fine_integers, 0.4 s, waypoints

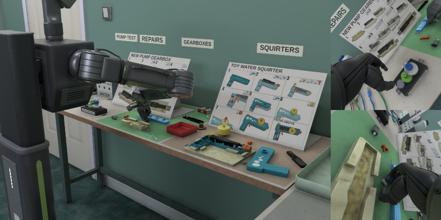R 474 -15 800, 28 -14 -95, 44 90 0, 9, tips 14 24 90, 15 55 91, 5 36 62, -8 34 56, -17 33 50. L 396 337 937, 0 0 -100, -97 25 0, 20, tips 13 -17 104, 13 -62 105, 5 -37 62, -8 -34 55, -18 -33 50. Base. Camera -576 -1146 1323, 69 66 -29, 69 -72 -1
47449,-1504,80004,6402,27618,-1047,942,1410,2367,9024,1451,5493,9133,505,3644,6243,-828,3370,5568,-1750,3312,5018,39561,33743,93662,19202,-24846,16,1997,1277,-1672,10420,1314,-6202,10528,530,-3655,6237,-843,-3355,5538,-1763,-3312,4969,0,0,0

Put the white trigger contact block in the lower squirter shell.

47457,-1483,80008,6401,27617,-1045,198,1410,2866,9024,1451,4993,9133,499,3727,6263,-838,3403,5551,-1785,3283,5047,39540,33715,93735,19202,-24846,15,2003,1292,-1709,10420,1398,-6046,10519,530,-3659,6250,-848,-3355,5535,-1791,-3318,4805,-18,81,9
